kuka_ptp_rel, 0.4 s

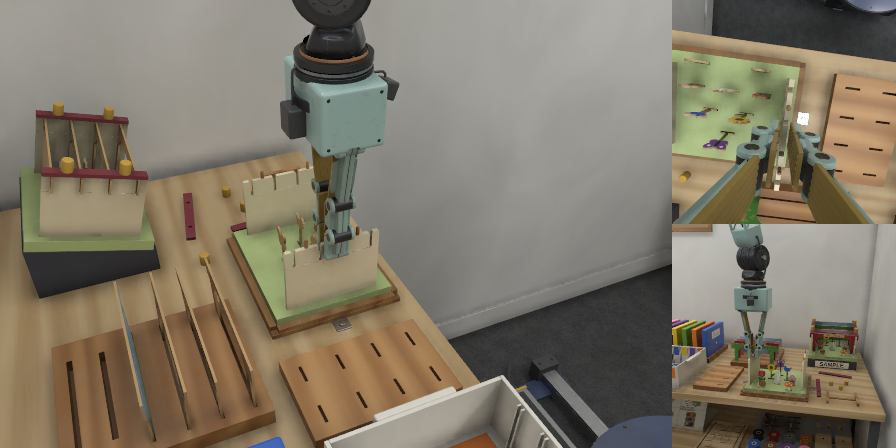R joints 28 47 113 0 20 -28, 659 -333 131, 0 0 -100, 0 100 0, 12. Torso joints 237. Base. Camera 921 273 639, -32 -74 -59, -92 40 1

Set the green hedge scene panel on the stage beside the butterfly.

PTP_REL {A1 -0.39, A2 -2.86, A3 -1.05, A4 -0.19, A5 4.18, A6 5.38}
GRIP(23.0)
